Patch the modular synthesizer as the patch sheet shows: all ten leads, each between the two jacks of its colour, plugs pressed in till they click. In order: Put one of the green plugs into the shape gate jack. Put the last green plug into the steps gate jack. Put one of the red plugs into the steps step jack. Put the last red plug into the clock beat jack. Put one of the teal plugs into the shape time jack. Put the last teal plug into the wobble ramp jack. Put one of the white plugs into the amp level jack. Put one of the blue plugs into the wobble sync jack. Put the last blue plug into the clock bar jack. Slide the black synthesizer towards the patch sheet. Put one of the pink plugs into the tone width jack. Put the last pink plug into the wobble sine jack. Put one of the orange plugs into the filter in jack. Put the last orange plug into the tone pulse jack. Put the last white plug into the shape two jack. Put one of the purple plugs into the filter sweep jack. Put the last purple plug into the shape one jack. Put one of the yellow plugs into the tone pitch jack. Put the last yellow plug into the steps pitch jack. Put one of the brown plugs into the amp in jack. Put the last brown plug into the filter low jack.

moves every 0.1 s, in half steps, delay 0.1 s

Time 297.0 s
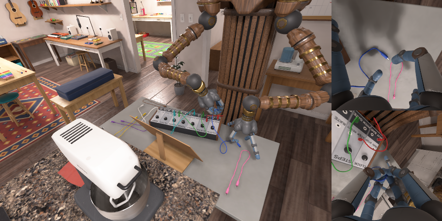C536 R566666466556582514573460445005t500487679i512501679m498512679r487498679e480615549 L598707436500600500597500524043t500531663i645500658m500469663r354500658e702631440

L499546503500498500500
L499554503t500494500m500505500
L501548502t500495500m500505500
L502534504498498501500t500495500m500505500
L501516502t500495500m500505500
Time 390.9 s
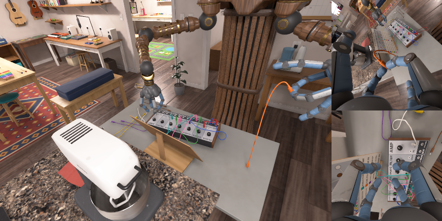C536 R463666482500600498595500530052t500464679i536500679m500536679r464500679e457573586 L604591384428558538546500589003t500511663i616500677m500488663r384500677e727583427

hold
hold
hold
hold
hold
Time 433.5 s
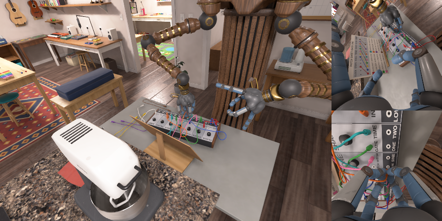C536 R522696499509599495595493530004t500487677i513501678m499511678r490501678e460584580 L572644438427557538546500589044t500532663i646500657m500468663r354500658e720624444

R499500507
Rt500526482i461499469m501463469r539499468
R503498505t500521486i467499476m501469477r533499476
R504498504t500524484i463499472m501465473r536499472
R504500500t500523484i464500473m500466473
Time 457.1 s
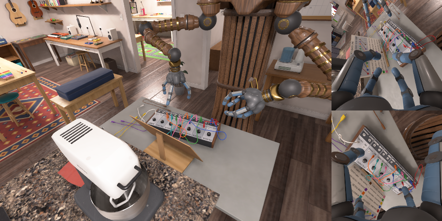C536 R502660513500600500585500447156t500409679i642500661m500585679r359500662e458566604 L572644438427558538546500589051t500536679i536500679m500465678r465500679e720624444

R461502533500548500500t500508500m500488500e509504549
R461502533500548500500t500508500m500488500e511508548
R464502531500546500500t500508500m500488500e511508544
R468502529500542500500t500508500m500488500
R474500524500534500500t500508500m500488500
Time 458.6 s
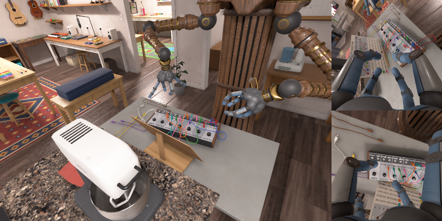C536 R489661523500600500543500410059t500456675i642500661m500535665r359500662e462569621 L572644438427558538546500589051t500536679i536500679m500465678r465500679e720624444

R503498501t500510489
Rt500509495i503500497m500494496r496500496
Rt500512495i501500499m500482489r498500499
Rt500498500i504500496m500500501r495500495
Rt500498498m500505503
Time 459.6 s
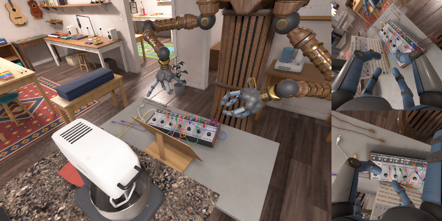C536 R485660526499600500543501410044t500468663i645500659m500532663r354500657e456569626 L567644442427557538546500589051t500536679i536500679m500465678r465500679e715624448

B497455500
B497448500
B497443500
B497441500
B496439500
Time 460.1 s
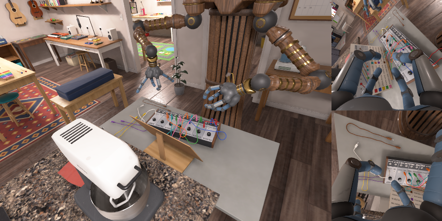C536 R461660546500600500543500410044t500468663i646500657m500532663r354500657e434569644 L544644461427557538546500589051t500536679i536500679m500465678r465500679e692624467

B496439500
B496441500
B497446500
B497451500
B497458500
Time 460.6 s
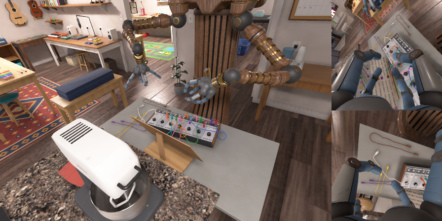C536 R436661566500600500543500410044t500468663i646500657m500532663r354500657e409569664 L519644482428558538546500589051t500536679i536500679m500465678r465500679e668624487

B498467500
B499477500
B499487499
hold
hold
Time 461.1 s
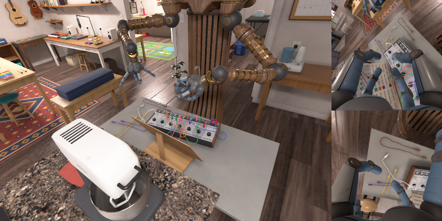C536 R428661573500600500543500410044t500468663i646500657m500532663r354500657e401569671 L510644489428558538546500589051t500536679i536500679m500465678r465500679e659624494

hold
hold
hold
hold
hold
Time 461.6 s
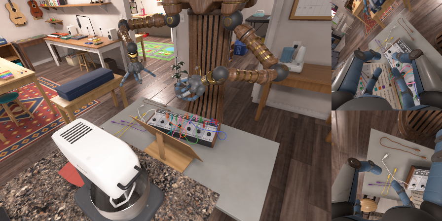C536 R428661573500600500543500410044t500468663i646500657m500532663r354500657e401569672 L511644488428558538546500589051t500536679i536500679m500465678r465500679e659624494

hold
hold
R503510501
R503526501
R504550498500498500500
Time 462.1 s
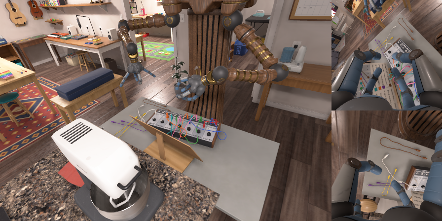C536 R428663573500600500543500410044t500468663i646500657m500532663r354500657e401571671 L511644488428558538546500589051t500536679i536500679m500465678r465500679e659624494

R503572496500496500500
R502586499500496500500
R504594498e505552482
R504596498498496501500
R504594498
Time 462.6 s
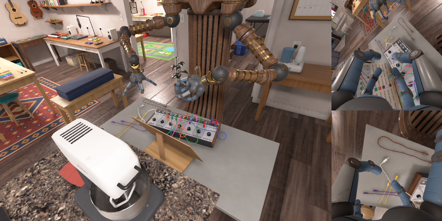C536 R429688572501600500546500411044t500468663i646500657m500532663r354500657e402585667 L511644488428558538546500589051t500536679i536500679m500465678r465500679e659624494

R504588500499498503500
R503578501499498503500
R501554502
R501532502
R501514502500500500500
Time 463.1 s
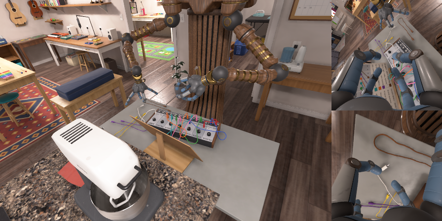C536 R429706572500600500548500412044t500468663i646500657m500532663r354500657e405596665 L511644488428558538546500589051t500536679i536500679m500465678r465500679e659624494

hold
hold
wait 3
R500498500
hold
hold
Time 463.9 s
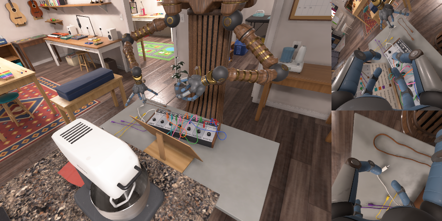C536 R429707572500600500548500412044t500468663i646500657m500532663r354500657e405596665 L511644488428558538546500589051t500536679i536500679m500465678r465500679e659624494

hold
R502522504500508500500t500505500m500495500
R502546504500516500500
R504556503500516500500t500505500
R502552504498510501500t500505500m500495500e512532492
R502536504t500504500m500495500
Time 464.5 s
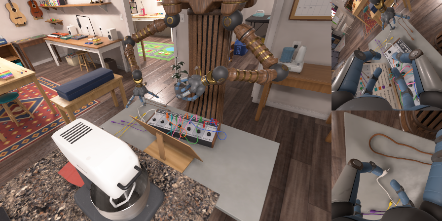C536 R429717572500600500539500408034t500474663i646500657m500527663r354500657e408604665 L511644488428558538546500589051t500536679i536500679m500465678r465500679e659624494

R501516502t500504500m500495500
R501504502t500504500m500495500
R501500502t500504500m500495500
Rt500505500m500495500
Rt500505500m500495500
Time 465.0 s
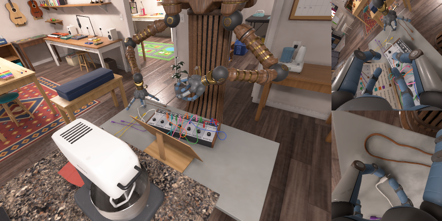C536 R429720572500600500538500408020t500480663i646500657m500520663r354500657e409605664 L511644488428558538546500589051t500536679i536500679m500465678r465500679e659624494

Rt500505500m500495500
Rt500505500m500495500
Rt500505500m500495500
Rt500502500m500499500
Rt500501498i498500502m500497497r501500501
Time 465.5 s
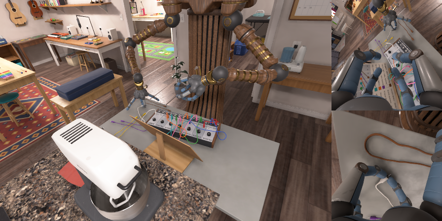C536 R429720572500600500538500408008t500487663i646500657m500515664r354500657e409605665 L511644488428558538546500589051t500536679i536500679m500465678r465500679e659624494

Rt500502496i494500505m500493494r503500503
R501496502t500506494i493500506m500488490r506500505 L501498502
R501484502t500514489i492500506m500479482r507500506 L501490506497502499500
R502468499t500521482i492500506m500470471r508500506 L501480511494506501500
R506444490496490497500t500522480i492500506m500468468r508500506 L502464517487512502500
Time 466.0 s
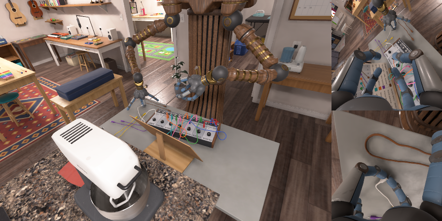C536 R429718572500600500538500408005t500488661i638500663m500512661r360500662e408603665 L511643489428558538547501588051t500536679i536500679m500465678r465500679e659623492

R513422478490476494500i492500505r508500506 L500448522482518500500
R520412459484464490500t500521481i492500505m500468468r508500505 L500438527479522499500
R530414443479456488500i492500505r508500505 L499434530480524501500e480446452
R534418434475452490500i492500505r508500505 L497432526480524501500e478442451
R534422429473452491500i491500505r508500505 L495432522480524501500e471442450
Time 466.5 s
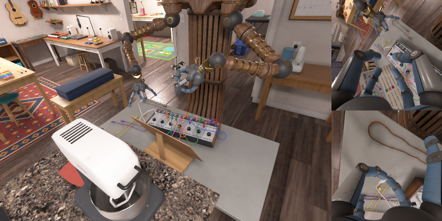C536 R434697561509599487563484424003t500489661i627500671m500512661r372500670e403591665 L511628495435565540563516576051t500536679i536500679m500465678r465500679e654610481

R535424427471452492500i491500504r509500505 L491432518480526501500e463442449
R535424427470452495500 L484430508481526503500e453440450
R536424429470454497500i496500502r505500502 L476434492481526503500e445440452
R538426428468456498500i498500501r504500502 L471440481483526502500e439442454
R539428425466456499500 L467448470484526504500e434448461
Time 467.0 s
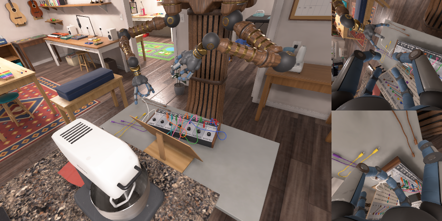C536 R445676540523592469588466467003t500489661i617500676m500512661r382500676e400584658 L506609496445572541579529554051t500536679i536500679m500465678r465500679e641592467

R539428425465456502500 L463454461484528504500e434452466
R537428426462458503500 L460462455486528503500
R537428426460460504500 L461468453485526501500
R538428428461462506500 L460472451484526504500
R538428428460464509500 L458474452486528503500e428462482
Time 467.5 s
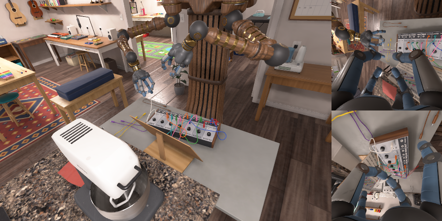C536 R455655518537580452593467517003t500489661i616500677m500512661r384500677e399586650 L495599484455578544589537527051t500536679i536500679m500465678r465500679e623580459

R539430425458464510500 L456478452486528503500e423460485
R539430425458466510500 L455484455486528503500e423464489
R535434431459470512500 L460504473490522503500
R531442440462476512500e505522462 L466520495492514502500
R526456458472482507500 L479524506494506501500
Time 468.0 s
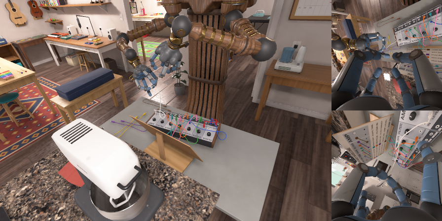C536 R465636497547563439583491555003t500489661i616500677m500512661r384500677e400590639 L483596473464581546592540500051t500536679i536500679m500465678r465500679e605574457

R517472476482490504500 L491520513
R508486489 L489532523
R504496498496500500500 L481548534
L472564543500500500500e479534506
R501500502 L467572546e475536508
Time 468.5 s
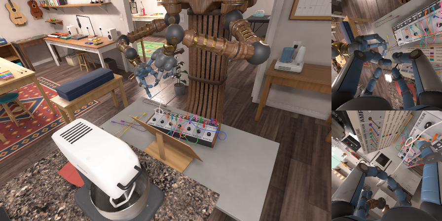C536 R468631492550557435579501561003t500489661i616500677m500512661r384500677e401593637 L478607479465582545591540497051t500536679i536500679m500465678r465500679e601580458

L470570544e476540510
L477562538e479540511
L483546529e484528508
L489530519e485516505
L497514508e490508503
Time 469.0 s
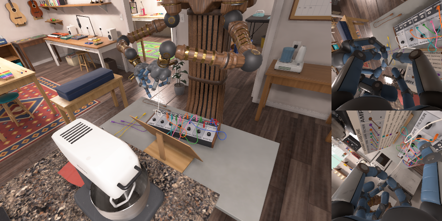C536 R468631492550557435579500561003t500489661i616500677m500512661r384500677e401593637 L470624489465582545591540497051t500536679i536500679m500465678r465500679e597588460

L502504504e496504502
hold
hold
hold
hold
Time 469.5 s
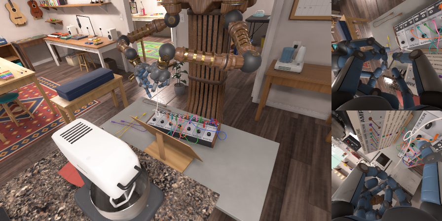C536 R468631492550557435579500561003t500489661i616500677m500512661r384500677e401592637 L470625489465582545591540497051t500536679i536500679m500465678r465500679e597588460

hold
L503496501
R504498503
hold
hold
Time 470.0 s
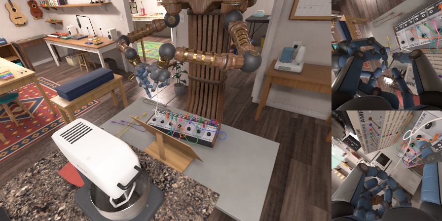C536 R468631492550557435579500561003t500489661i616500677m500512661r384500677e401592637 L470625489465582545591540497051t500536679i536500679m500465678r465500679e597588460

hold
hold
Li499500500
L502498504t500495500i495500500m500504500r504500500
L501498506
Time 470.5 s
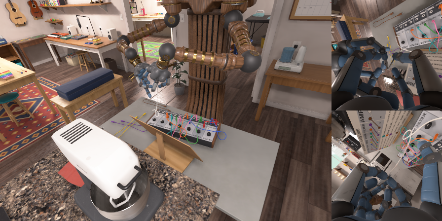C536 R468631492550557435579500561003t500489661i616500677m500512661r384500677e401592637 L470625489465582545591540497051t500536679i535500679m500465678r465500679e597588460

Li495500500m500504500r505500500
Lt500495500i495500500m500504500r505500500
L501498502t500495500i495500500m500504500r505500500
Lt500495500i495500500m500504500r505500500
Lt500495500i495500500m500504500r505500500
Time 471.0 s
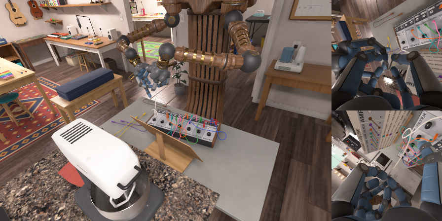C536 R468631492550557435579500561003t500489661i616500677m500512661r384500677e401592637 L470625490465582545591540497038t500528679i528500679m500471679r472500679e597588460

Lt500495500i495500500m500504500r505500500
Lt500494500i494500500m500505500r505500500
Lt500494500i494500500m500505500r505500500
Lt500494499i494500499m500505500r505500500
Lt500494499i494500499m500505500r505500500
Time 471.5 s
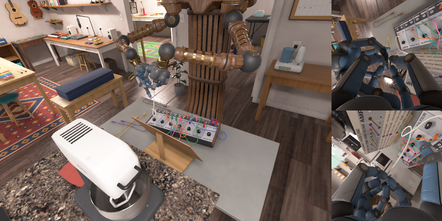C536 R468631492550557435579500561003t500489661i616500677m500512661r384500677e401593637 L470625490465582545591540497024t500521680i521500680m500477679r479500679e597588460

Lt500494499i494500499m500505500r505500500
Lt500495500i495500500m500505500r506500500
Lt500494500i495500500m500506500r506500500
Lt500494500i495500500m500506500r506500500
Lt500493499i499500500m500506500r501500499
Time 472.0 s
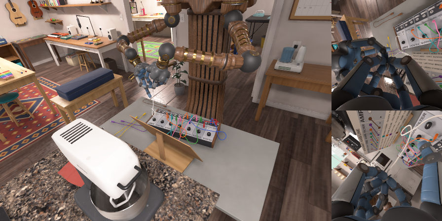C536 R468631492550557435579500561003t500489661i616500677m500512661r384500677e401593638 L470625490465582545591540497012t500515680i514500680m500483680r485500680e597588460

Rt500521480m500468469 Lt500492495i491500495m500509495r510500494
Lt500479487i472500482m500527482r528500482
Lt500469478i459500468m500541468r542500469
Lt500467476i455500463m500544463r545500463
hold
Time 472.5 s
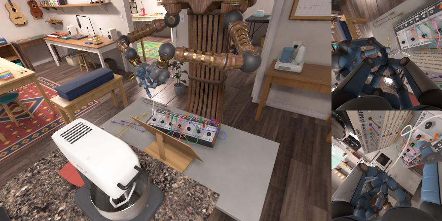C536 R468631492550557435579500561003t500489661i616500677m500512661r384500677e401593638 L470625490465582545591540497005t500511679i512500679m500486679r488500679e597588460

hold
Rt500512489i496500502m500478483r504500501
Rt500492506i494500502m500512503r506500502
Rt500488508m500519511
Rt500485509m500519511
Rt500492506r501500500
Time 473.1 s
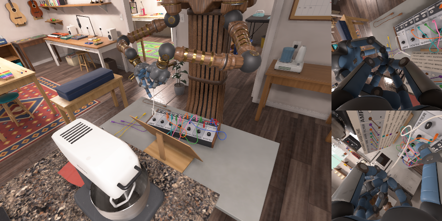C536 R468631492550557435579500561023t500481667i610500679m500523667r390500679e401593637 L470625490465582545591540497005t500511679i512501679m500486679r488500679e597588460

R503500501t500501502m500500504
Rt500506500m500494502
Rt500505500m500492502
Rt500502502m500496503
Rt500498504m500500503
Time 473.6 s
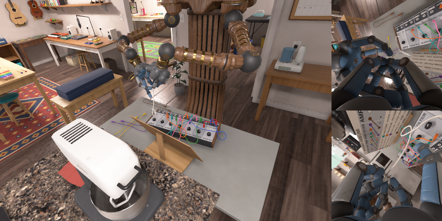C536 R468631492550557435579500561025t500481670i610500679m500525674r390500679e401593637 L470625490465582545591540497005t500511679i512501679m500486679r488500679e597588460

Rt500495506m500503504
Rt500493506
R503498501
hold
Rt500499501
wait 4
R487496522t500501497i532500482m500499492r468500482 L517498485
